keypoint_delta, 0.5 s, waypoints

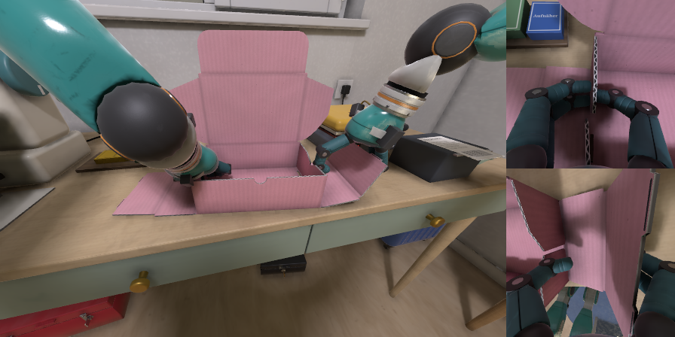R 177 199 299, -26 95 16, 96 25 8, 48, tips 0 -32 130, 12 33 130, -12 32 130. L -108 215 325, -3 71 70, 100 -2 6, 0, tips 0 9 128, 12 -6 130, -12 -6 131. Base. Head 0 31. Camera 990, 0 52 85, 100 0 0

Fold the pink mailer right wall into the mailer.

R469453493483482522468491524t500500500i500493499m500495499 L500511500502496505493496504t500486491i500514492m500513491 B500500500
